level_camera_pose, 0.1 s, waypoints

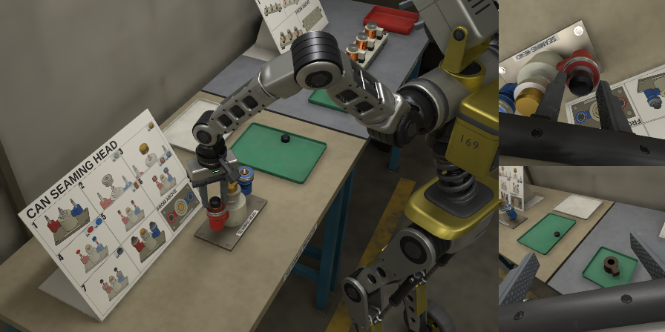R 478 681 1502, -93 34 -12, -16 -9 98, 110. L -91 870 908, -1 100 0, -92 -1 -39, 37. Base. Camera 1004, -1 65 76, 100 1 0
R620670625407534488484491598110 L477718477499600500408499461037 B500500500

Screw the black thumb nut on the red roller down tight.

L477718477499600500407499462000
